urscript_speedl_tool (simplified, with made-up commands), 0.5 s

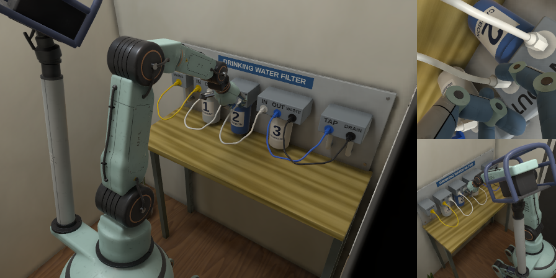R 95 627 1098, 35 80 49, 45 -60 66, 29, tips 0 28 102, 17 9 147, -17 10 146. Base. Camera 821, -1 58 81, 100 1 0

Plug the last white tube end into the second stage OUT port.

speedl(in_tool([-0.001, -0.002, -0.002, -0.01, 0.00, 0.00]), a=5)
rq_move(210)
set_thumb([0.000, 0.000, 0.000])
set_index([-0.008, -0.004, 0.001])
set_middle([0.006, -0.004, 0.000])
set_base([0.000, 0.000, 0.000])
